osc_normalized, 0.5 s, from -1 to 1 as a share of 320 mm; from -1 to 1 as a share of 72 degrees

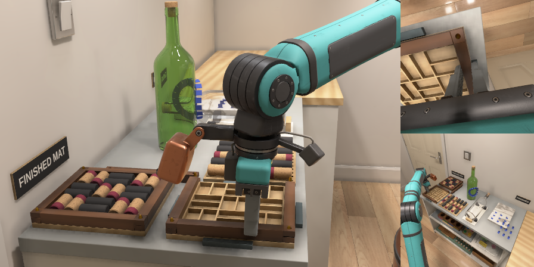R 530 771 35, 5 1 -100, -22 98 0, 17. Camera 338 1398 405, 38 -87 -32, -92 -39 -3

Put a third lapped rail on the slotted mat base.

[0.000, 0.000, 0.001, -0.001, 0.001, -0.001, 0.46]
